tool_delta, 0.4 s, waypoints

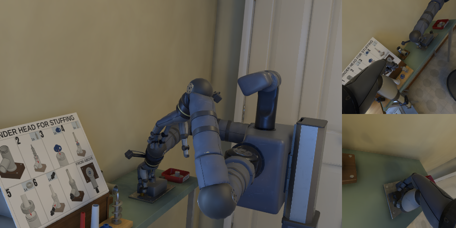R -71 624 1641, 0 100 0, -33 1 94, 12, tips 13 28 124, 16 66 125, 7 43 66, -10 40 59, -21 40 53. L 28 352 1276, 0 100 0, 71 0 -70, 96, tips 15 12 123, 21 -106 124, 4 -106 125, -13 -107 122, -28 -104 102. Base. Camera 669, 1 19 98, 100 -7 0

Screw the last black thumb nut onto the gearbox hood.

R500501500500499404503t501498500i500501500m500500500r500500500l500500501 L501500500500500500500
